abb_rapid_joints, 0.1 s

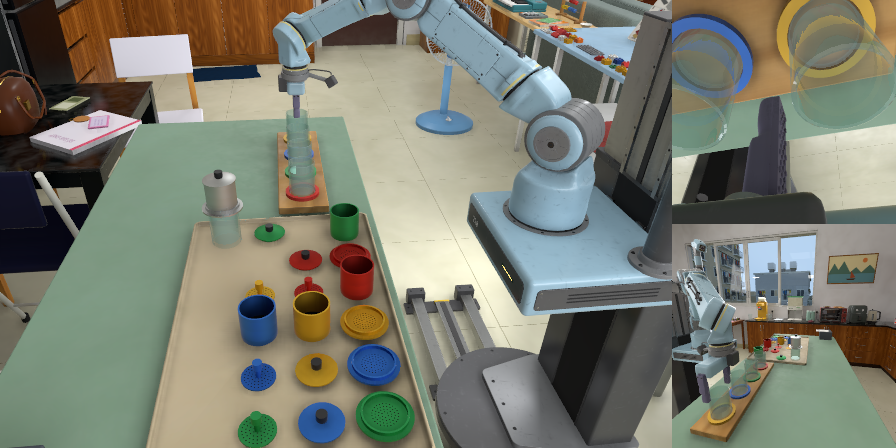R joints 48 54 11 64 -31 73 -55, 545 -441 930, 1 -1 -100, -2 -100 1, 72. Torso joints 518. Base. Camera 587 881 1428, -9 -84 -54, -99 11 0
MoveAbsJ [47.7,54.0,11.5,64.3,-30.9,73.0,-55.1], vmax, fine, tool0;
g_MoveTo 71.6;
Set_torso [518.5];
Set_base [0.0,0.0,0.0];

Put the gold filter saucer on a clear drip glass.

MoveAbsJ [46.9,49.1,11.7,67.9,-30.9,74.6,-55.3], vmax, fine, tool0;
